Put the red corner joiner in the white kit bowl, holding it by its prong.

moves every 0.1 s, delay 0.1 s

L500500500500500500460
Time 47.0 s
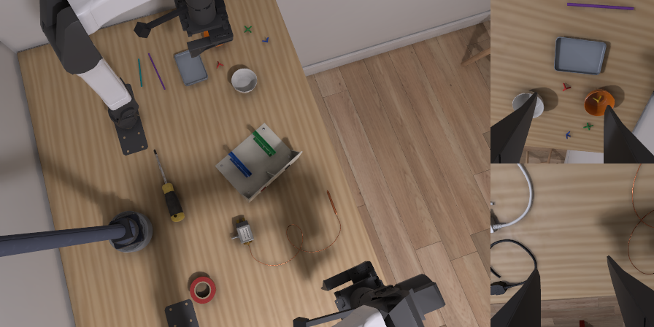C578 R550706217500600501469499595075 L470696366501600500467501595075

L510506504501504497460
L525514511502510493462
L540527516503517490500
L553540520503523488500
L555551519502526488500
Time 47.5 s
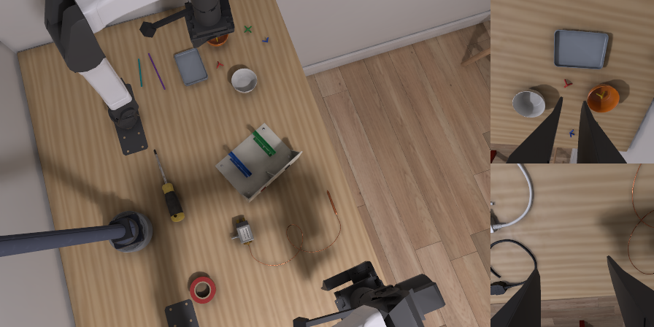C578 R550706217500600501469499595075 L476702368504600500477501597022

L551559517502527489500
L539561513500524492500
L525559507499521494500
L514550503499516496500
L507537500499511498500
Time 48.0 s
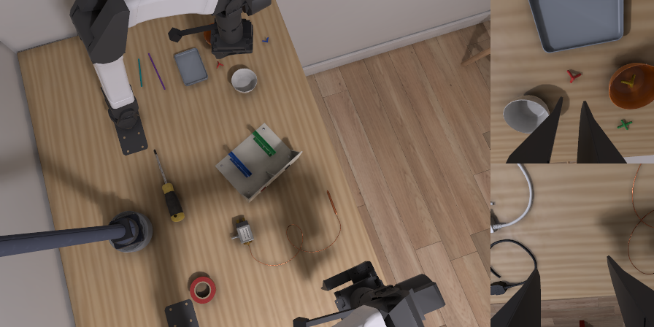C578 R550706217500600501469499595075 L485723370507600496502504600022

L505523500499508498500
hold
L505506501500503498500
hold
hold
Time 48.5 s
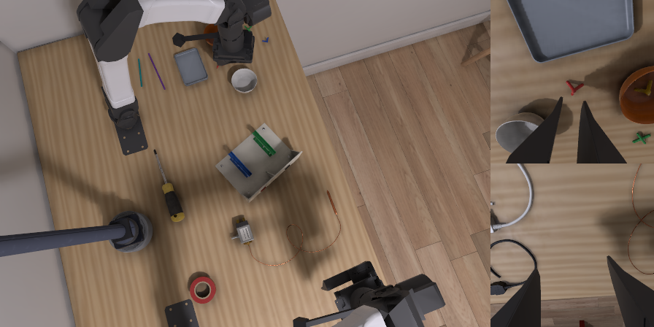C578 R550706217500600501469499595075 L486728371508600495508504600022

L503504501500500499500
L504506502501499499500
L504510503502498499500
L505514502502498500500
L504515501
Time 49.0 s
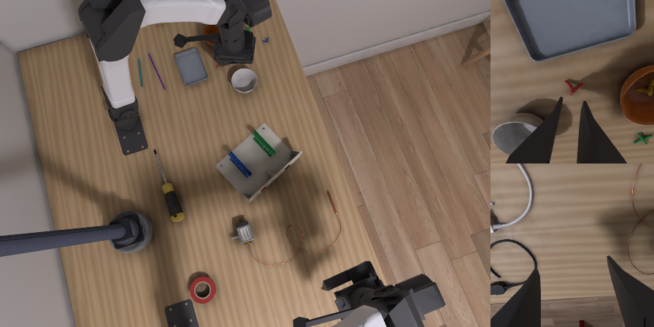C578 R550706217500600501469499595075 L487731371508600496507504600022

L503514501501499501500
L502511501
L501508501
hold
hold
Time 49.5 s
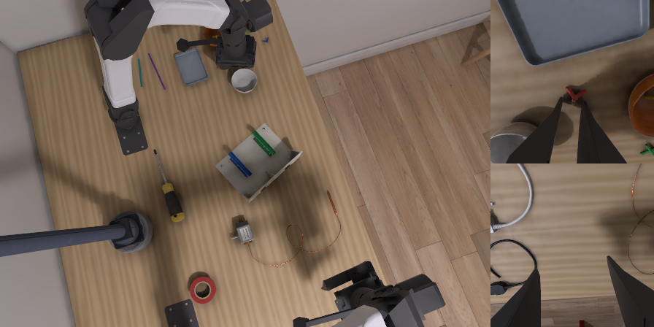C578 R550706217500600501469499595075 L487734370507600495507504600022

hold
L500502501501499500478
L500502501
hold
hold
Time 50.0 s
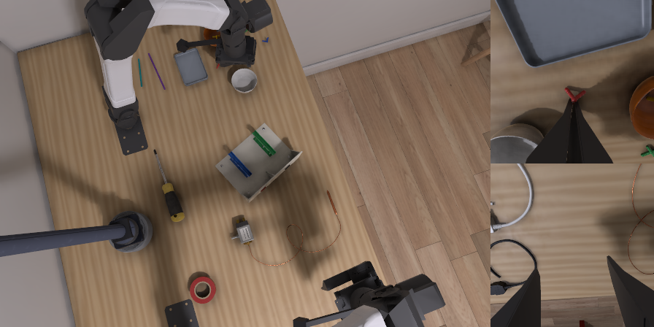C578 R550706217500600501469499595075 L487735370507600496507504600003

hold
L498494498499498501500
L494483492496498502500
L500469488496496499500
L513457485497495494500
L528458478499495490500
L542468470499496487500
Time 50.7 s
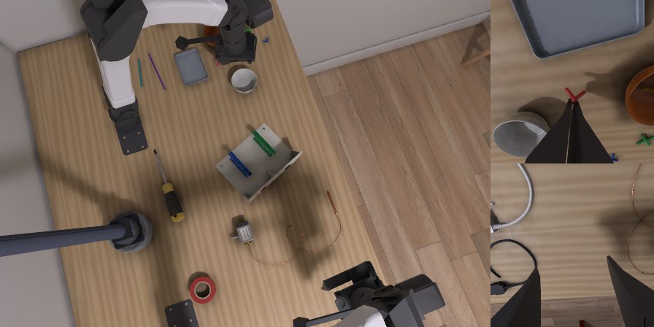C578 R550706217500600501469499595075 L489726369511599495506504600004

L542485464499498488500
L536500464498499492500
L527508471498499494500
L519512480499499497500
L511512489499499499500
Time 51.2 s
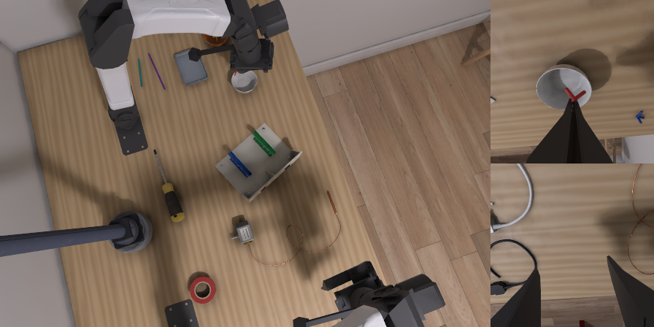C578 R550706217500600501469499595075 L502722357521598495507504600003

L507508495
hold
hold
L503502500500499499500
L505505501500500498500
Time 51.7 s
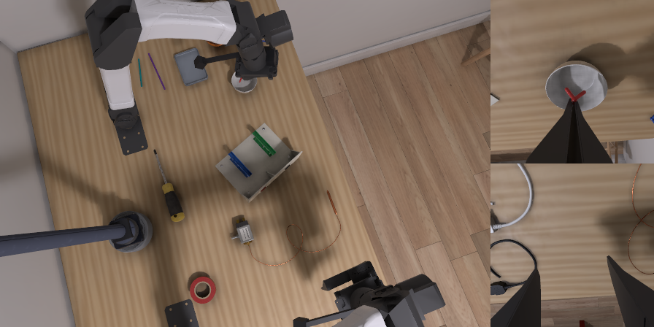C578 R550706217500600501469499595075 L504724356521598494507504600003

L506509502499501498500
L506516502
L504521502498501499500
L503521501
L502518500499501500500
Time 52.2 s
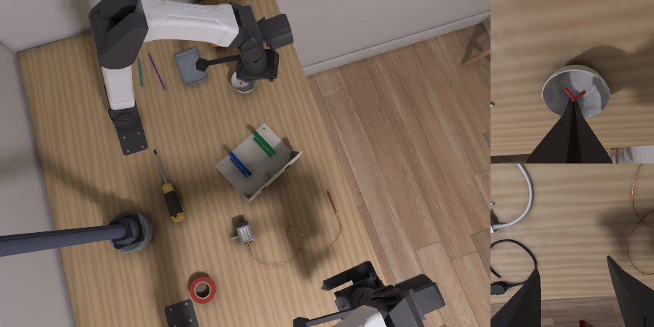C578 R550706217500600501469499595075 L504729356521598493507505600003

L503514499
L503510499
L502507500499501499500
L502504500
hold
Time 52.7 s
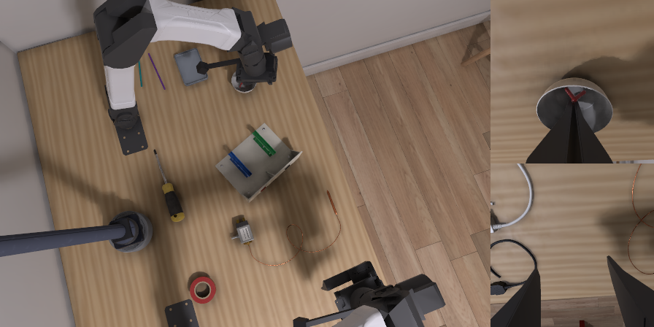C578 R550706217500600501469499595075 L503733356520598493507506600003

hold
L502502499499501499516
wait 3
L496495497499501502500
L486485494498501506500
L481470492497501507500
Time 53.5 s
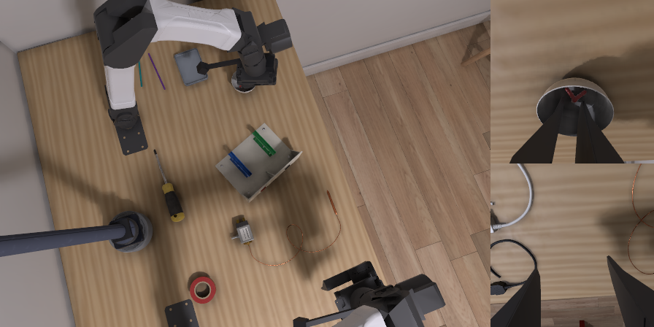C578 R550706217500600501469499595075 L504733356520598493507506600019

L481453493498501506500
L483445493498501503500
L485445493499501500500
L483455493499501500500
L481470493
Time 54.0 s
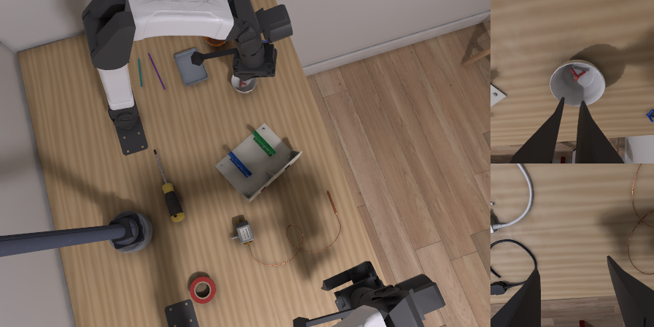C578 R550706217500600501469499595075 L501716355521598493507506600019

L483483495
hold
hold
hold
L498498498
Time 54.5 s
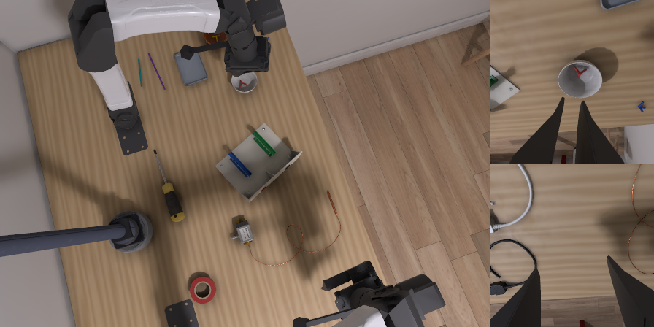C578 R550706217500600501469499595075 L497711354519598492507506600019

hold
hold
hold
hold
hold
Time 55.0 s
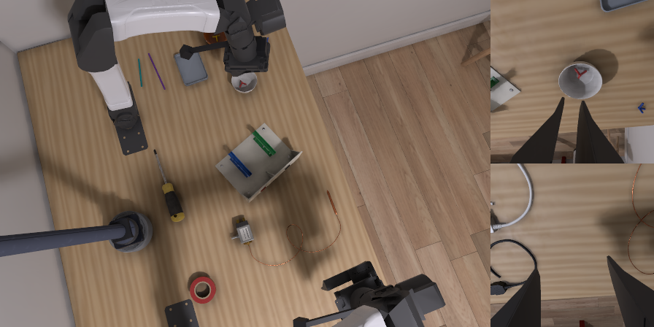C578 R550706217500600501469499595075 L497711354519598492507507600019

hold
hold
hold
hold
hold
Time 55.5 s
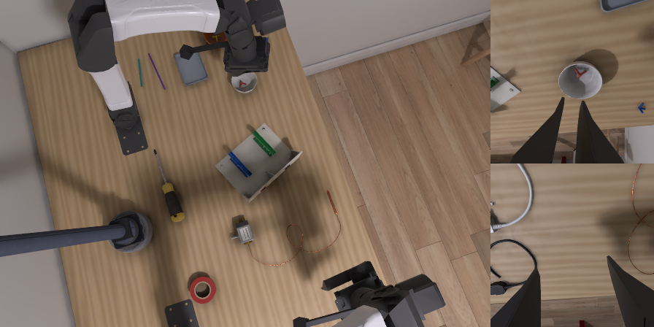C578 R550706217500600501469499595075 L497711354519598492507507600019

done
